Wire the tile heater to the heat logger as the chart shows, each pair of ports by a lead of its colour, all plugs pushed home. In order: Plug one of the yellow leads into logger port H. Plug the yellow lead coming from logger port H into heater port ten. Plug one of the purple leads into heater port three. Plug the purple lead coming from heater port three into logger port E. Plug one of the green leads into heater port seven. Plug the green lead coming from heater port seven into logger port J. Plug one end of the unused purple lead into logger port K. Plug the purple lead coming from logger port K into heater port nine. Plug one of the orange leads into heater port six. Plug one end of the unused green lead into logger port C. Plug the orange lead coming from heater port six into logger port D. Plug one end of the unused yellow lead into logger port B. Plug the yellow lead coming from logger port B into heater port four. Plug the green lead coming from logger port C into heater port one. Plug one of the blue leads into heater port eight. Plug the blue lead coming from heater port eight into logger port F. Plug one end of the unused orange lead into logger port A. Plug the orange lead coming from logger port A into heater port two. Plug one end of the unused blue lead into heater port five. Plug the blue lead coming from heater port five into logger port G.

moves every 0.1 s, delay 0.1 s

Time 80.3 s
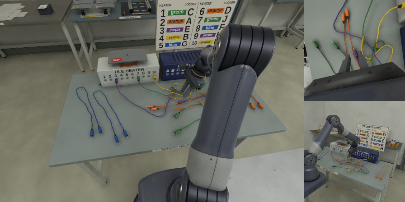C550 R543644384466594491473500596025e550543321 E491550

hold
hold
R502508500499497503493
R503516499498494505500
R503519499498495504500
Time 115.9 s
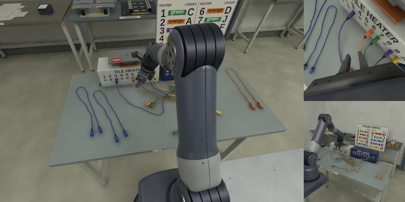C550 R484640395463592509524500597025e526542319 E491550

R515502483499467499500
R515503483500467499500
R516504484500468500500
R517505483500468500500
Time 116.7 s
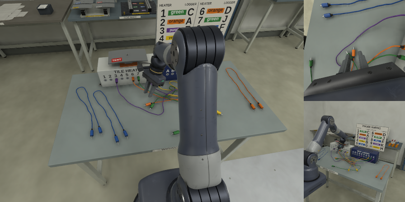C550 R497644380474593475431500572025e528545324 E491550

R516514486500477500500
R511513490500485500500
R507509494500493500500
hold
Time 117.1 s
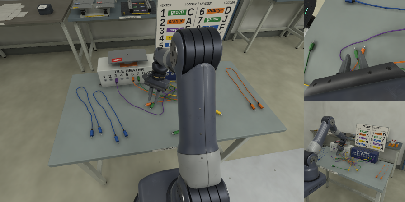C550 R503650375483593468412501548025e528546326 E491550

hold
R497502495501501500497
R493506490502502500500
R494510491
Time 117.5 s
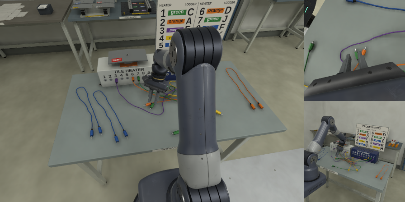C550 R503650374483593468412500548023e528546325 E491550

R497513495
R500514499
R501513500
R501513499
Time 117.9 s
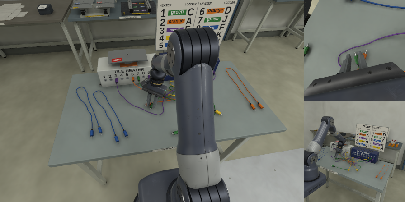C550 R501656372483594470413500549022e527546326 E491550

R502512500
R504509504
R506505508
R506502508
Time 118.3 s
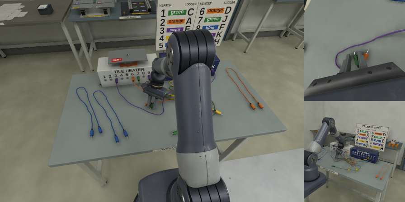C550 R501660373483594470413500549022e526549328 E491550

R505501507
hold
R502501501
hold
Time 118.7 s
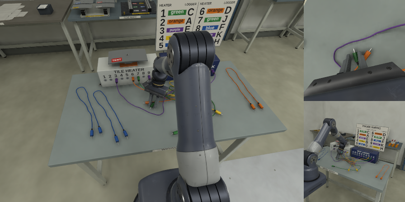C550 R503661376483594470413500549022e527550330 E491550

hold
hold
R501500500500500500478
hold
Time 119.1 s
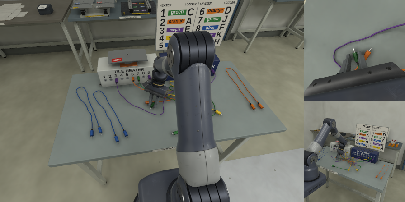C550 R503661376483594470413500549022e527551330 E491550

R501501499
hold
hold
hold
hold
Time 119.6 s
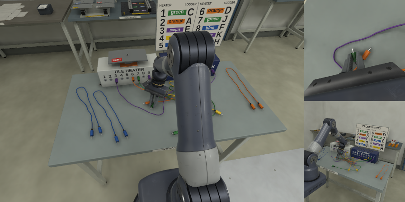C550 R503661376483594470413500549013e527551330 E491550

R501501499500500500510
R501501499500500500508
hold
hold
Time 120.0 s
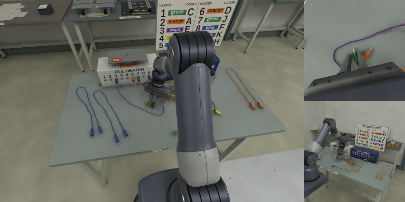C550 R503661376483594470413500549021e527551330 E491550

R502500501
R503500503501499500500
R503500504501498499478
hold
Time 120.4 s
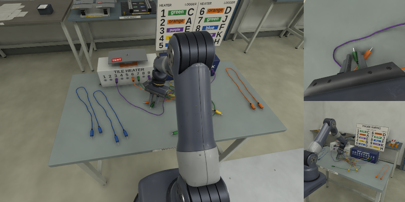C550 R503661377483594470412500548017e527551331 E491550

R502501500500500500500
hold
hold
hold
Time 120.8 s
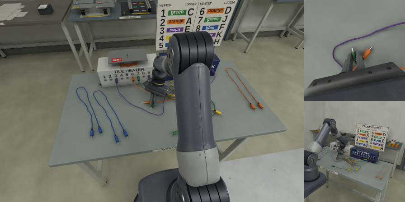C550 R504661377484594470412500548013e527551331 E491550

hold
R501501499
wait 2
R501493499500502500500
R501483500500506500500
R504472505500515500500
R508467510500524501500
R512471514499530501500
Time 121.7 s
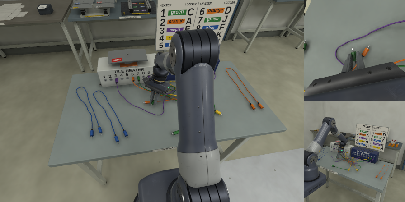C550 R504654378481594472418501558013e529548327 E491550

R515480518499533501500
R517489520500533501500
R518493521500533501500
R518496521500533500500
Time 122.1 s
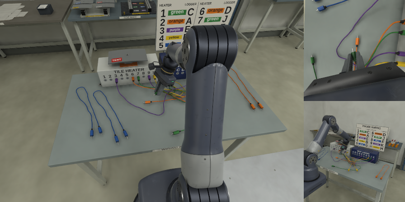C550 R510644386469594484454500589013e535544324 E491550

R519497522500532500500
R520498522500533501500
R519498522500532501500
R520498522501532500500
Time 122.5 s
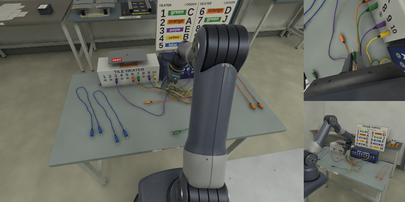C550 R517642394464593499497500600013e540543323 E491550

R521497522501533500500
R521497521501533501500
R521498521501533500500
R522498521500533500500
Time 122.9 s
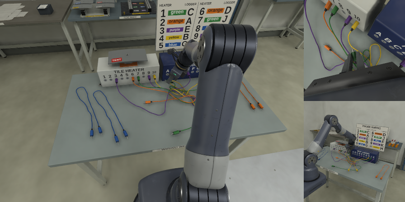C550 R526641405468593519551500586013e542543322 E491550

R523497522501533500500
R523498521501533500500
R523501521501533500500
R521510521501529500500
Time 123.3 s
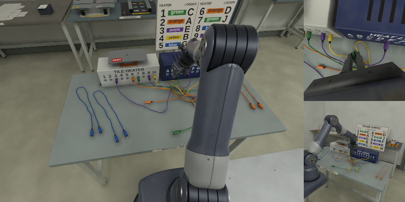C550 R536639415481592533587500550013e543543323 E491550

R517520519501525500500
R510523513501516500500
R504519506
R502511502
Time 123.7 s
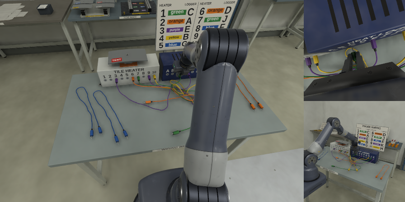C550 R542646423494592539599500516013e543548328 E491550

hold
hold
hold
hold
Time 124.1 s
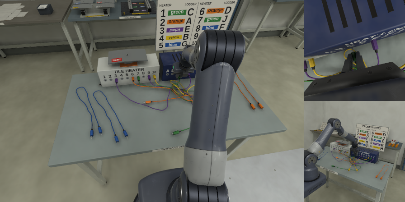C550 R542649424494592539599500515013e543549330 E491550

R502500502
R502500504
R501501505
R501501504
R500501505500500500500
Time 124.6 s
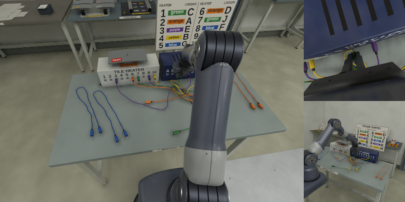C550 R542649425494592539599500515013e543550331 E491550

R500501506
R500501507
R500501506
R500501507
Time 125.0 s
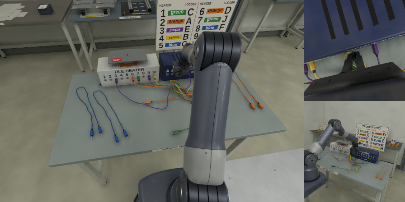C550 R542649427494592538599500515013e543551332 E491550

R500501508
R500501509
R500501508
R500501506
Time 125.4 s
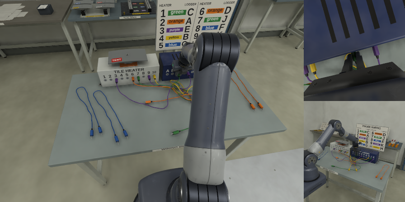C550 R542649428494592538599500515013e543553333 E491550

R500501507
R500501508
R500501509
R500501510
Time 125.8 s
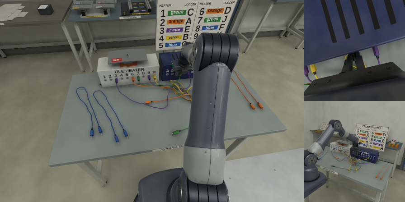C550 R542649429494593538599500515013e543553334 E491550

R500501511
R501502501501500500500
hold
R501501501
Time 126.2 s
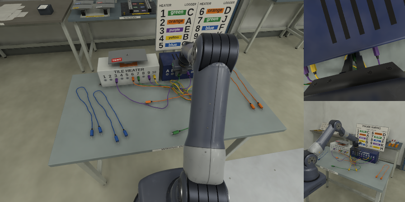C550 R542649428494593537599500515013e543553334 E491550

hold
hold
hold
hold
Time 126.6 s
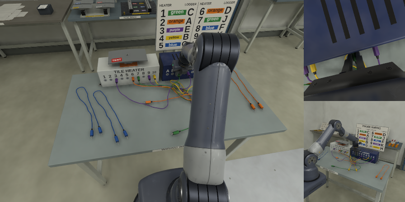C550 R542649428494593537599500515013e543553333 E491550

hold
hold
hold
hold
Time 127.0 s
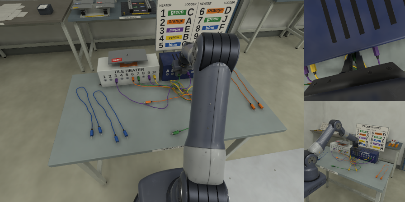C550 R542649428494593537599500515013e543553333 E491550

hold
hold
hold
hold
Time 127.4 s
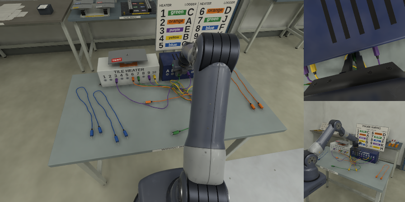C550 R542649428494593538599500515013e543553333 E491550

R501501500
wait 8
R501500500500500500510
R501500500500500500508
hold
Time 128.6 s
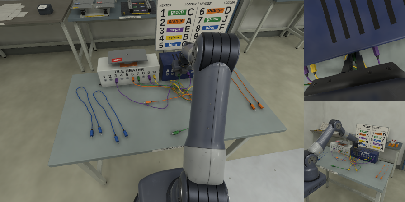C550 R542649428494592538599500515018e543552333 E491550

R501501499
R501499499
R502492498501500500500
R502485493502497500500
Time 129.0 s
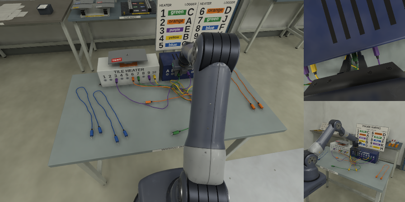C550 R542648428494592538599500515021e543552333 E491550

R501481482501490500500
R496483472499483500504
R485492469499476500500
R475499470499471500500
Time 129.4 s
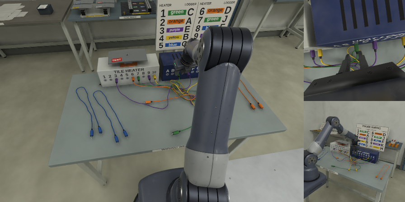C550 R540640420488592537594499533025e543546326 E491550

R468501471499469500500
R466501471499469500500
R466501471499469500500
R467501472499470500500
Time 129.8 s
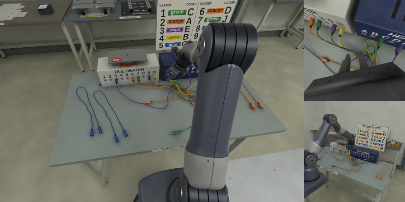C550 R526640407473593527569499572025e541541320 E491550

R466501472499470500500
R466501472499469500500
R467501471499469500500
R469502472500471500500
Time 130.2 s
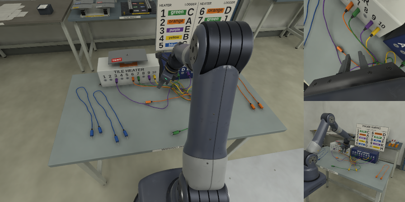C550 R510641395465593511529500596025e537540318 E491550

R472504474500473500500
R478507479500477500500
R486509486500484500500
R493509493500491500500
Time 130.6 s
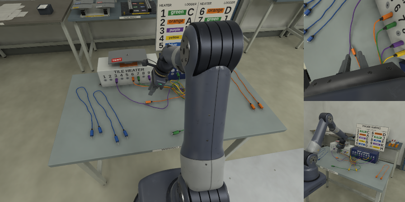C550 R498643384464593497491499600025e532539317 E491550

R498505497
hold
hold
hold
R503508500499500502493
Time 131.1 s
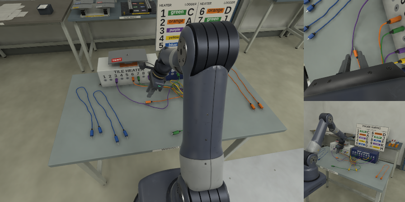C550 R497644383465593495486499599025e531540318 E491550

R504516500498499504500
R503519500499499504500
R502518500500499503500
R501516499
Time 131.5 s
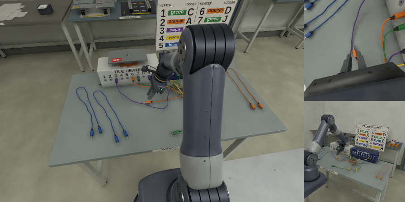C550 R498651383460592494485500599018e532543322 E491550

R501514500
R501514499
R502514499
R501513500
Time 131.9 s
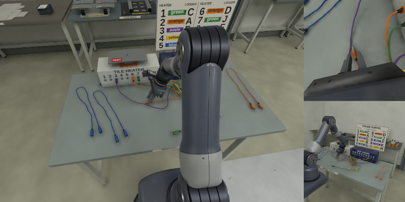C550 R498657383460591493484500599018e532546325 E491550

R501511500
hold
hold
R501501499
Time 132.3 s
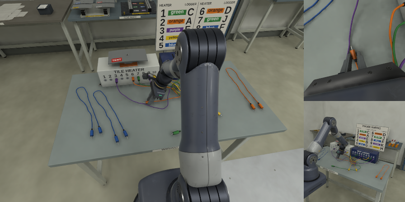C550 R498661383460591493484500599018e531547328 E491550

R501501499500500500482
hold
hold
hold
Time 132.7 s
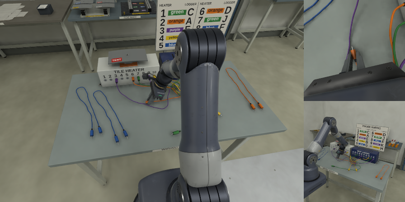C550 R498661383460591493484500599013e531547328 E491550

hold
hold
hold
hold
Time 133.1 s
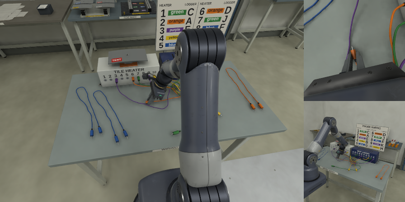C550 R498661383460591493484500599013e531547328 E491550

hold
hold
hold
hold
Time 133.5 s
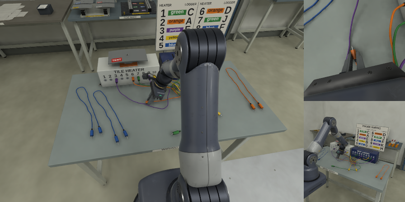C550 R498661383460591493484500599013e531547328 E491550

R501499500
R501493500500502500500
R503484501500504500500
R508471505500511500500
R516462511500518500500
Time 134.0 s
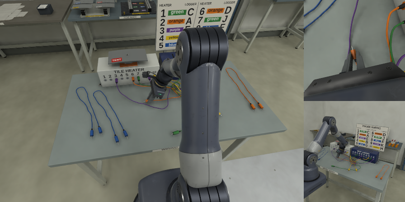C550 R498657384460591494487500599013e532546325 E491550

R526468518500525500500
R534480524500529500500
R538490528500531500500
R539495528500532500500
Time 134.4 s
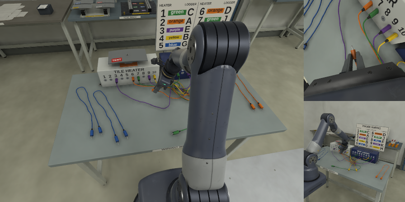C550 R508643391460591509523501597013e537540318 E491550

R541496528500532500500
R541496528500532500500
R542497528500532499500
R542496528500532499500
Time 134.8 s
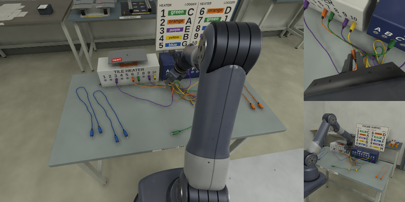C550 R526641404469591526566501575013e542540319 E491550

R542496527501532500500
R541499527501531500500
R535510525500527499500
R527520521500521499500
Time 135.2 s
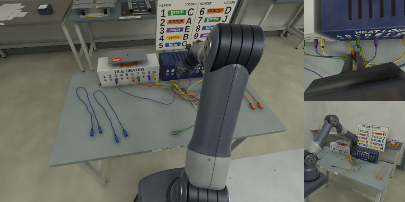C550 R544639416485591538594501535013e546543322 E491550

R515523513500512500500
R506519506
R502511501
hold
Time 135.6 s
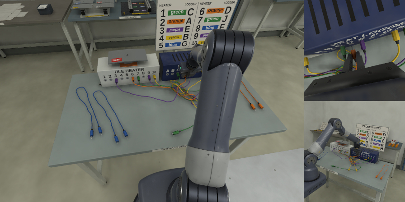C550 R551648423493591540599501516013e547549329 E491550

R501501499
hold
R501501500
R501500502
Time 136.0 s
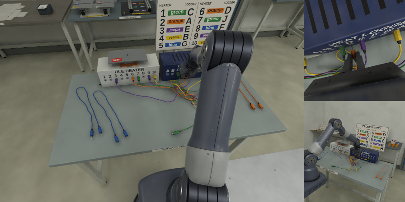C550 R551649423493591540599501516013e547549329 E491550

R501500504
R501501505
R501501505
R501500505
